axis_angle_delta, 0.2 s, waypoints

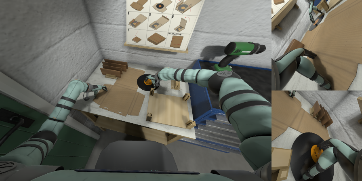R 611 -108 20, 1 1 -100, 74 67 1, 81, tips 13 -11 103, 18 89 104, 4 90 106. L 509 281 13, 6 4 -100, -70 71 -2, 81, tips 13 11 103, 18 -89 104, 3 -90 105. Base. Head 1 49. Camera 110 2 594, 60 1 -80, 2 -100 0

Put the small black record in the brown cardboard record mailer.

right position: 0.0 -0.1 -0.7; rotation: -0.19 0.29 -0.94 0.2; thumb: 0.0 0.0 0.0; index: 0.0 0.0 0.0; middle: 0.0 0.0 0.0
left position: 0.0 0.0 -0.2; rotation: 0.43 0.73 -0.53 0.5; thumb: 0.0 0.0 0.0; index: 0.0 0.0 0.0; middle: 0.1 0.3 0.1
base: 0.0 0.0 0.0
